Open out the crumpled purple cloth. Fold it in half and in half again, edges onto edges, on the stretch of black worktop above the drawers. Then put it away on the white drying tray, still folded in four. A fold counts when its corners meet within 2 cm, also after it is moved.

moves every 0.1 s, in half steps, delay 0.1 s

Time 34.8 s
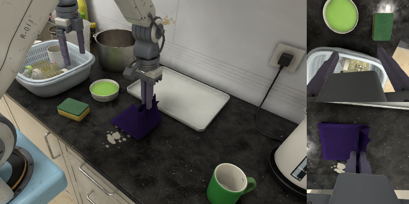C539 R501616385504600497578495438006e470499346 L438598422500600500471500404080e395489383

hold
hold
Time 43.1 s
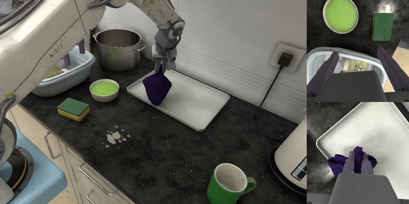C539 R516619436494592539599500514011e483526360 L438598422500600500471500404080e395489383

R534556539
R512560539
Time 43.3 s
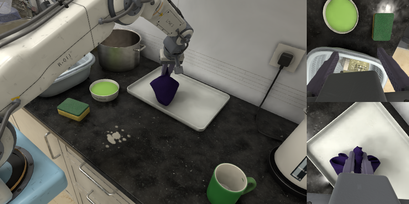C539 R521623440494590542599501514011e486533362 L438598422500600500471500404080e395489383

R498562537
R491558536
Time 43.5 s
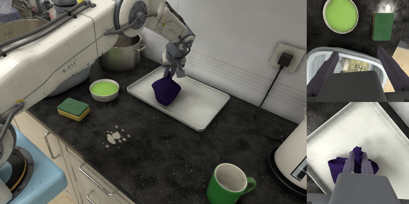C539 R522628443494590542599501514011e486540364 L438598422500600500471500404080e395489383

R489550534502500500510
R490534530502500500506
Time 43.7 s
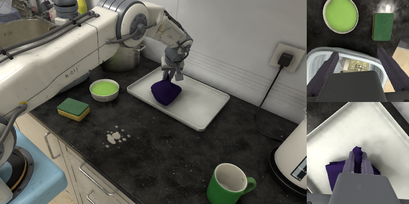C539 R521633446494590542599500514015e486545365 L438598422500600500471500404080e395489383

R492520526500500500531
R493508521
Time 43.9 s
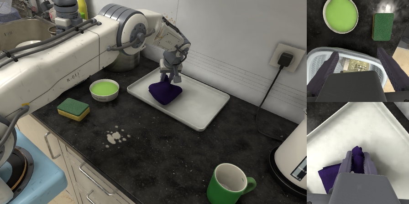C539 R520636448494590543599500514018e485549367 L438598422500600500471500404080e395489383

R497500519500500500540
R498494512500500500523
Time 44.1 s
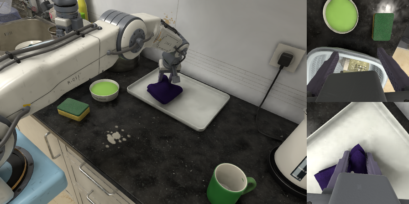C539 R520637450494590542599501514058e485552367 L438598422500600500471500404080e395489383

R501482506502500500515
R501466494
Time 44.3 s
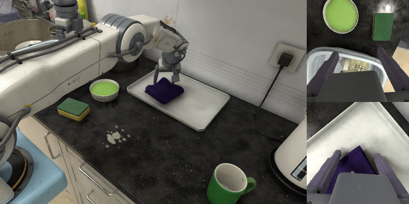C539 R520636451494590542599501514073e485552367 L438598422500600500471500404080e395489383

R502450486
R503438479
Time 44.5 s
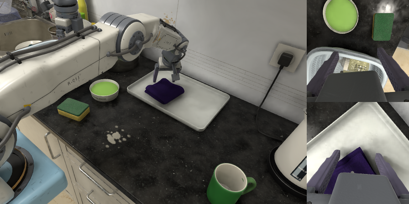C539 R520633451494590543599500514073e485547367 L438598422500600500471500404080e395489383

R502438471498500500503
R498444460
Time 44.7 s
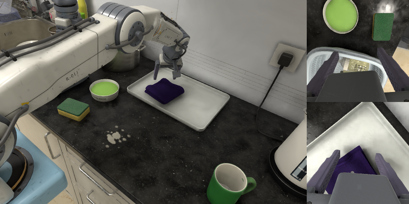C539 R520628449494590543599500514076e485541365 L438598422500600500471500404080e395489383

R490452447
R482460434500500500500
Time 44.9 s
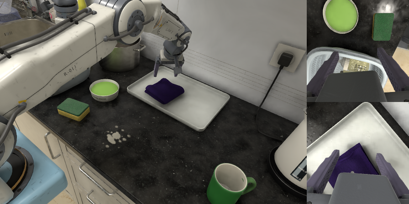C539 R520623445494590543599500514076e484534363 L438598422500600500471500404080e395489383

R476466427500500500504
R477472431
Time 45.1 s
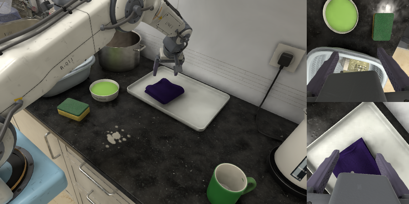C539 R518620440494590543599500514080e483526360 L438598422500600500471500404080e395489383

R481480444
R487490466
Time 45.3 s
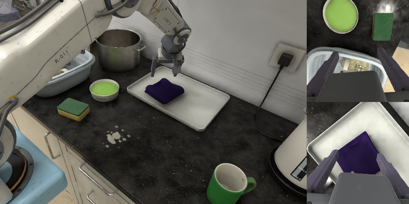C539 R516618434494590543599500513080e482520357 L438598422500600500471500404080e395489383

R493496483
hold
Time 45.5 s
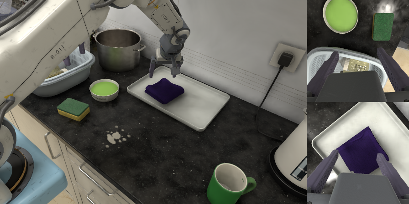C539 R515617431494590543599500514080e482518356 L438598422500600500471500404080e395489383

hold
hold
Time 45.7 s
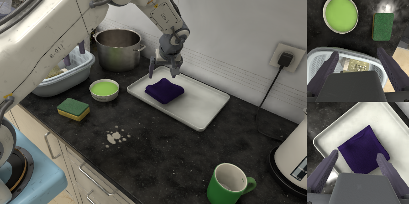C539 R515617431494590543599500514080e482518356 L438598422500600500471500404080e395489383

hold
hold
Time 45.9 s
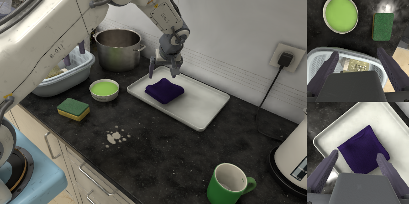C539 R515617431494590543599500514080e482518356 L438598422500600500471500404080e395489383

hold
hold
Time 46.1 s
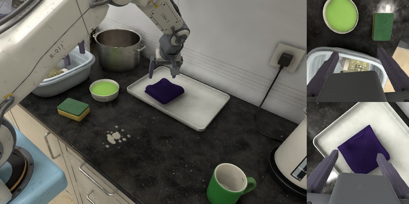C539 R515617431494590543599500514080e482518356 L438598422500600500471500404080e395489383

hold
hold
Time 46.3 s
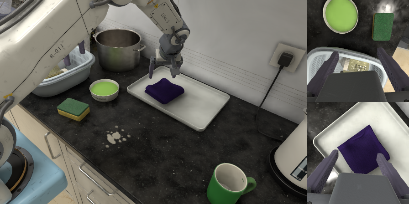C539 R515617431494590543599500514080e482518356 L438598422500600500471500404080e395489383

done
